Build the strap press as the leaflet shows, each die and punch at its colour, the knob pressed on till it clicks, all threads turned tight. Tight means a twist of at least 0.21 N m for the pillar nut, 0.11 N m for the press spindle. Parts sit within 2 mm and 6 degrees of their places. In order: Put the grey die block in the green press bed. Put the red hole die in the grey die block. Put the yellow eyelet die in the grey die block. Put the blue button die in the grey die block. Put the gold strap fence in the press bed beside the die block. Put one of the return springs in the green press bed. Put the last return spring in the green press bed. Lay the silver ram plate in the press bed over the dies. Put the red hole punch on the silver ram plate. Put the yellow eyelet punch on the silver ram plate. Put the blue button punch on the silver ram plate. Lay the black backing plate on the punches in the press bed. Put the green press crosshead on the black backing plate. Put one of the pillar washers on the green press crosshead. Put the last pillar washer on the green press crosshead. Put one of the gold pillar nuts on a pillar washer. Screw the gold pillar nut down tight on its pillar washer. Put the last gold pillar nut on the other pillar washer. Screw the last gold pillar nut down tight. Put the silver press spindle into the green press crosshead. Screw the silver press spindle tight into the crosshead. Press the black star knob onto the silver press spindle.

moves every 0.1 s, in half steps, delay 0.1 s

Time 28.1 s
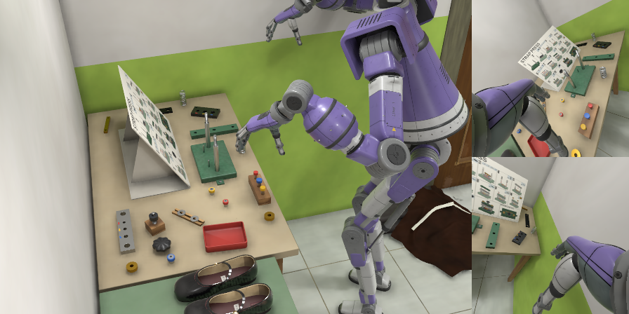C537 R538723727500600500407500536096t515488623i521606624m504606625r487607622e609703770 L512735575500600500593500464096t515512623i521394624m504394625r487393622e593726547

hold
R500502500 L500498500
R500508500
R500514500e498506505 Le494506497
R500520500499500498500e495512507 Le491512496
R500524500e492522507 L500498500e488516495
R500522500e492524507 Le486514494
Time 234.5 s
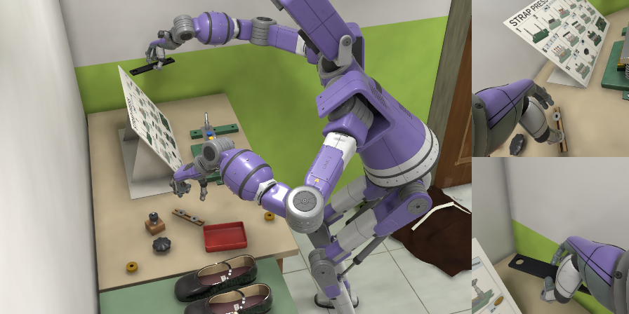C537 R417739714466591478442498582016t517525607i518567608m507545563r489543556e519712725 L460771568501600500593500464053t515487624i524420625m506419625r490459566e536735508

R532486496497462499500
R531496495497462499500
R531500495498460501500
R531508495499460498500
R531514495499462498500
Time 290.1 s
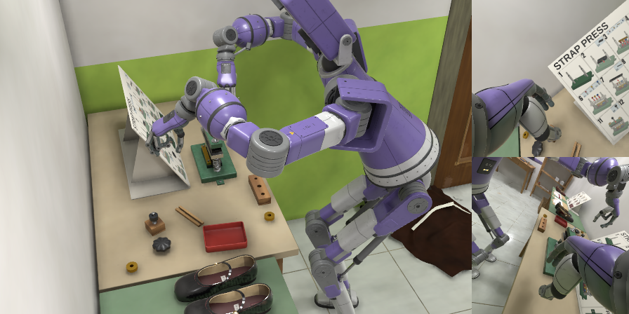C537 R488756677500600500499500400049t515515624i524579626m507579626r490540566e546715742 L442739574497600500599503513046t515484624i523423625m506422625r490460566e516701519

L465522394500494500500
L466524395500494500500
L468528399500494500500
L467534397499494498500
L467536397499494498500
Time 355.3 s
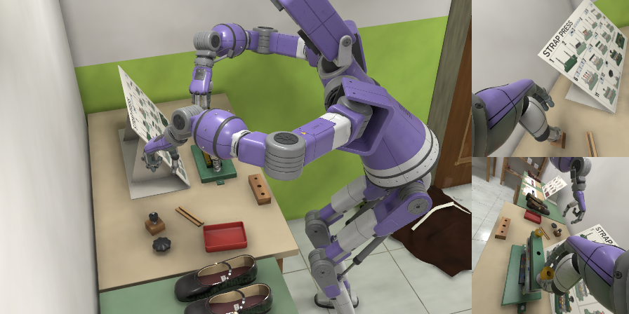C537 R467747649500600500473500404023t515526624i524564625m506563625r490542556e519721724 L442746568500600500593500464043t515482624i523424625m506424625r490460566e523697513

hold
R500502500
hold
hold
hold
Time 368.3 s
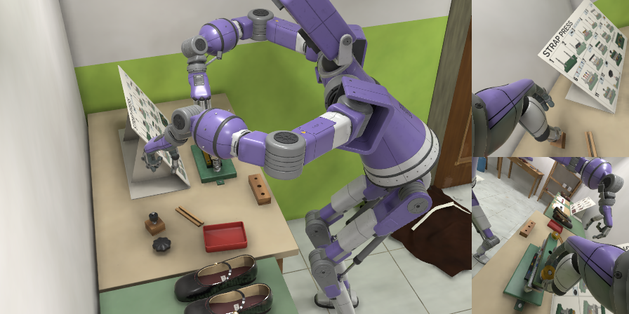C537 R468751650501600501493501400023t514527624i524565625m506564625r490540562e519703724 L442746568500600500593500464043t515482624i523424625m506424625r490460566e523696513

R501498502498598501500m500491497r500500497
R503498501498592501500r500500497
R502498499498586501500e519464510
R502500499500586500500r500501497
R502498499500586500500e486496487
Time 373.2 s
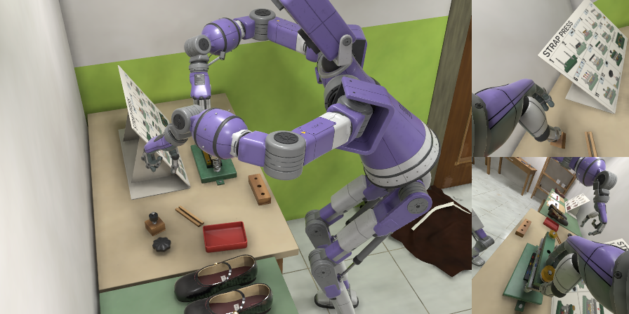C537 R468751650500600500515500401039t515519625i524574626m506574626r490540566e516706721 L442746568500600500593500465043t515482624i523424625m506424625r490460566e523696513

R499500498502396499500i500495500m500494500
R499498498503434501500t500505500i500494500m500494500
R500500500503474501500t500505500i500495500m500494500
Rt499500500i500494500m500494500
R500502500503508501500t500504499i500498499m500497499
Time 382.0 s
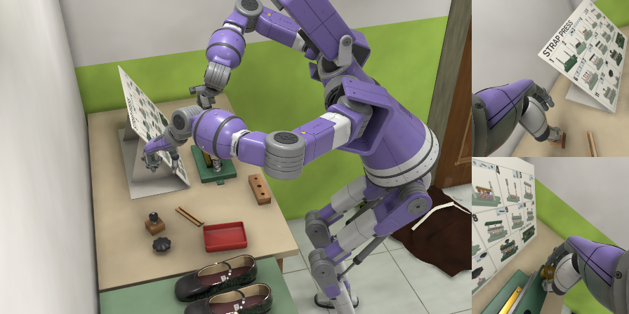C537 R468752650500600500466500594023t514527624i523565625m506564625r490543556e504682692 L442746568500600500593500465043t515482624i523424625m506424625r490460566e523696513

R499498498
Rt504514497i499492498m500494498
Rt502506499i500497499m500497499
Rt500499500i500501500m500501500
Rt500499500
Rt500498500i500501500m500501500
Rt500498500i500502500m500502500
Rt500495500i500504500m500505500
Rt501495500i500506500m500508500r500498504
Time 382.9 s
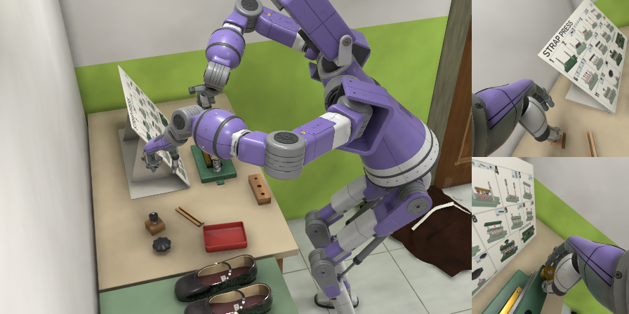C537 R468751650500600500467500594029t513524624i524568625m506568625r490543556e504682692 L442746568500600500593500465043t515482624i523424625m506424625r490460566e523696513

Rm500506500r500499505
Rm500503500r500499505
Rr500499505
Rt501500500r500499505
R500500500500498500500r500499504
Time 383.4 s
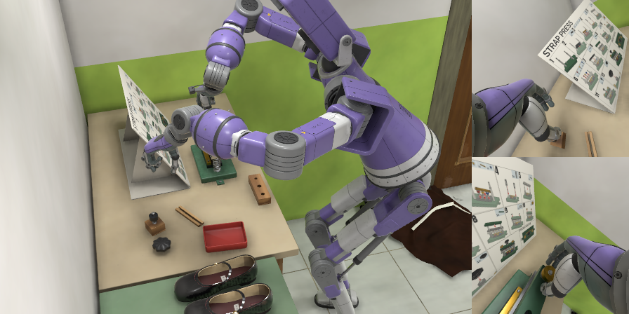C537 R468751650500600500467500594039t514520624i524574625m506574625r490541563e504682692 L442746568500600500593500465043t515482624i523424625m506424625r490460566e523696513

R500500500500464500500
R500500500500420500500e524488553
R501498502500396500500
R501498502498392501500e545498587
R500500500498392501500
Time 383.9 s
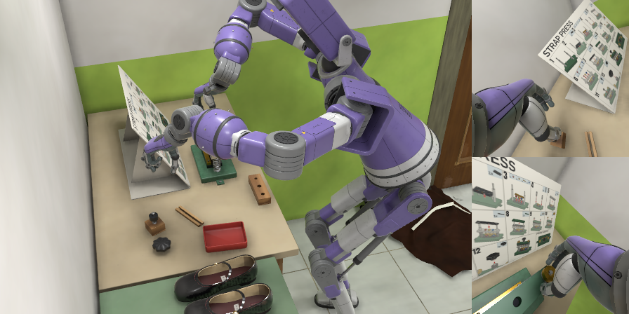C537 R468751650500600500426500568039t515520624i524574625m506574625r490540566e508681701 L442746568500600500593500464043t515482624i523424625m506424625r490460566e523696513

R500500500500388500500
R501500502500390500500e558526587
R501500502498394501500
R499500503498402501500
R498500501497414499500
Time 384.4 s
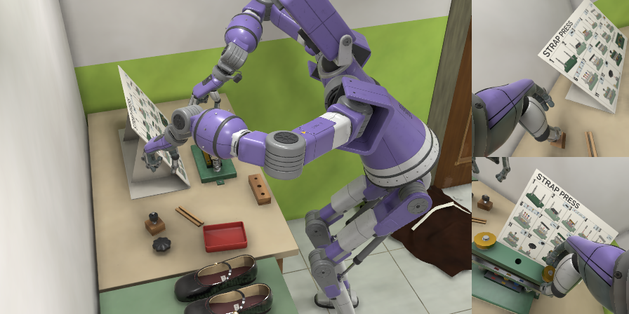C537 R468752650500600501406501467039t515520624i524574625m506574625r490540566e524687725 L442746568500600500593500464043t515482624i523424625m506424625r490460566e523696513

R498500501497418499500e517512518
R496498500498422501500e505526513
R496498500498422501500e491554509
R498502501499418498500e478578501
R499502503499408498500
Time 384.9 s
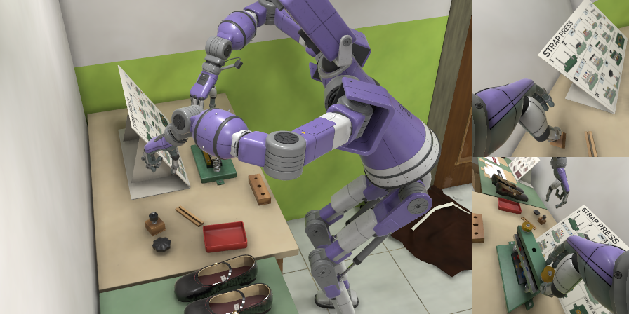C537 R468751650500600500447500415039t515520624i524574625m506574625r490540566e525694728 L442745568500600500593500465043t515482624i523424625m506424625r490460566e523696513

R500502500500396500500
R499498498500390500500
R499502498500388500500t500503500i500497500m500497500
R499502498500388500500t500505500i500495500m500495500e438508415
R500500500502400499500i500495500
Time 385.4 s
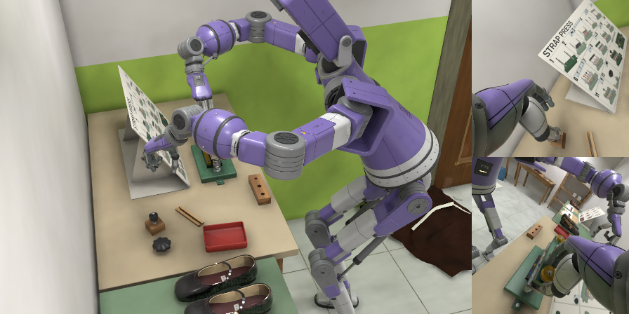C537 R468752650500600499546499411036t515521624i524572625m506573625r490540566e509706713 L442746568500600500593500465043t515482624i523424625m506424625r490460566e523696513

R500498500503440501500t500504500i500495500m500495500
R500500500503480501500t500504500i500495500m500495500
Rt500499500i500495500m500495500
R500500500503510501500i500495500m500495500
R500502500503550501500t500505499i499498499m500498499e521494539
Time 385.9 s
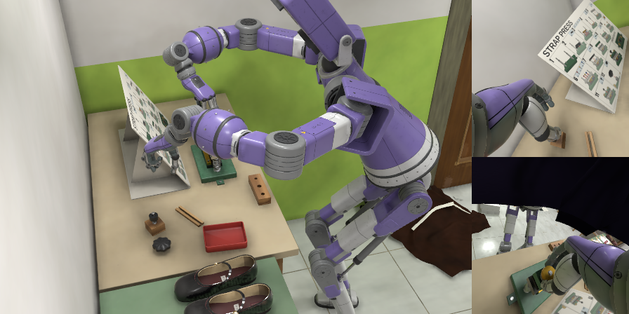C537 R468751650500600499575499434027t515524624i524566626m506566626r490540566e505706706 L442746568500600500593500464043t515482624i523424625m506424625r490460566e523696513

R498502501502590499500t501512498i499496499m500496498r500500498
R497500504500608500500t502518496i498493498m500493497r500500497e559492584
R499500503498612501500i499491498m500492497
R500500500498612501500t502516496i498489497m500490496r500500497e565478570
R500500500498610501500r500500497e557460551 Le500498500
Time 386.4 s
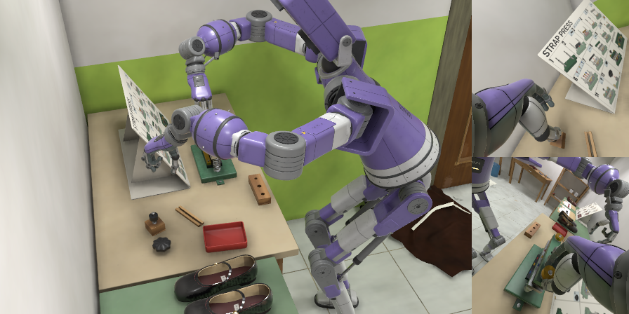C537 R468752650500600501501501400023t515527624i524565626m506566625r490540563e519703725 L442746568500600500593500464043t515482624i523424625m506424625r490460566e523696513

R500500500498598501500i498490497
R501498502498588501500r500500497
R501500502498584501500e516464505
R501500502500584500500e500484496
R500498500500586500500m500491497r500501498e485506490
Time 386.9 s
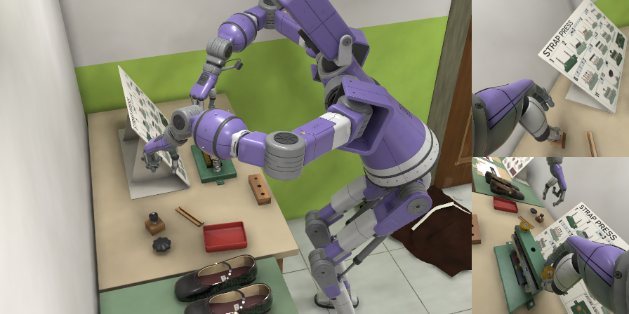C537 R468752650501600500426500433023t515527624i524565626m506566625r490540559e525695729 L442746568500600500593500465043t515482624i523424625m506424625r490460566e523697513

R500500500500596500500
R500500500501604502500
R500500500501608502500r500501499
R502500499501608502500e438480420
R502500499500612500500e441468407
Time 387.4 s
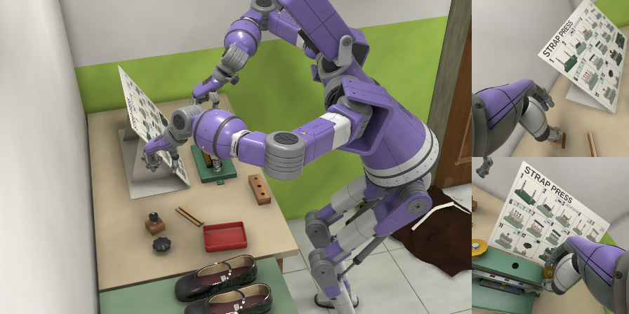C537 R468752650500600499400501508023t515527624i524565626m506566625r490542557e516694720 L442746568500600500593500465043t515482624i523424625m506424625r490460566e523697513

R501500497502610499500r500501499e448466399
R501500497504612498500e459454395
R502500499504608498500e475446398
R502498499503574501500e487462430
R502498499502530499500
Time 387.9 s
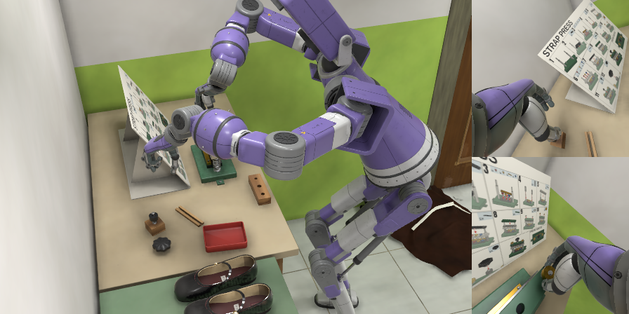C537 R468752650500600499454500589023t514527624i524565625m506566625r490543556e504684695 L442746568500600500593500465043t515482624i523424625m506424625r490460566e523697513

hold
R501500497500500500500
hold
hold
Rt502514496i499492498m499492497
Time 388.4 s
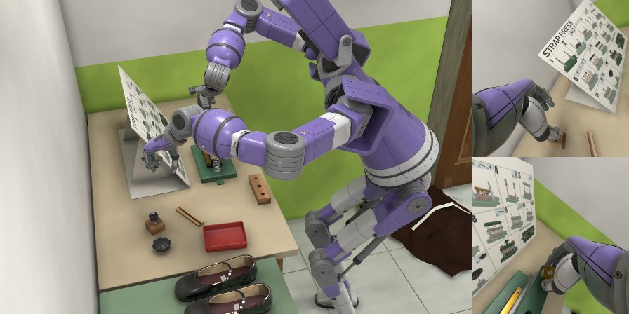C537 R468752650499600500467500594025t515527624i525566626m506567626r490543556e504683692 L442746568500600500593500464043t515482624i523424625m506424625r490460566e523696513

Rt501506499i500497499m500496499
Rt500499500i500501500m500501500
hold
R500500500t500498500i499501500m500501500
Rt500498500i499502500m500502500
Rt500495500i500505500m500504500
Rt500494500i500508499m500506499r500498505
Rt500496500i500506499r500497506
Ri500502500r500497507
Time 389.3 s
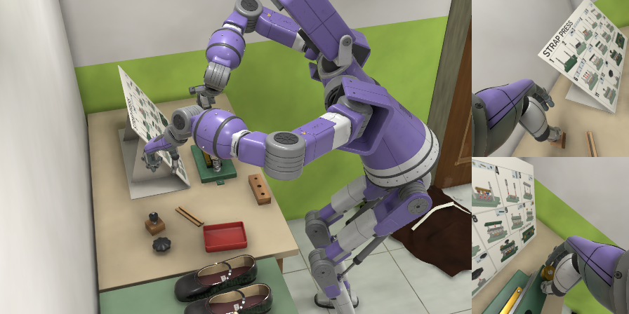C537 R468752650499600500466500594037t514521624i524573625m506573625r490542558e504682692 L442746568500600500593500465043t515482624i523424625m506424625r490460566e523696513

Rr500499506
hold
R500500500500498500500m500499500
R500500500500464500500
R500500500500422500500e523488551
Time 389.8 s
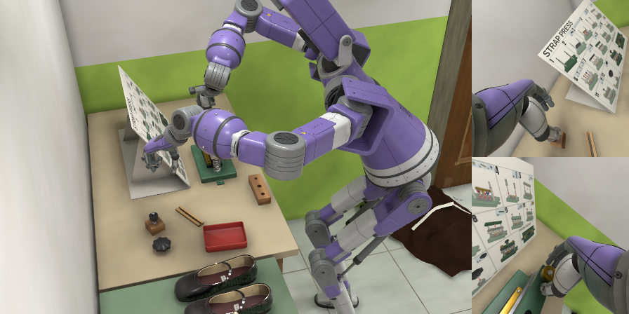C537 R468752650500600500463500593039t514520624i524574626m506574625r490540565e504682693 L442746568500600500593500465043t515482624i523424625m506424625r490460566e523696513

R500498500500396500500
R501498502500390500500e546496589
R501500502500390500500
R500500500500390500500e556522595
R500500500498394501500
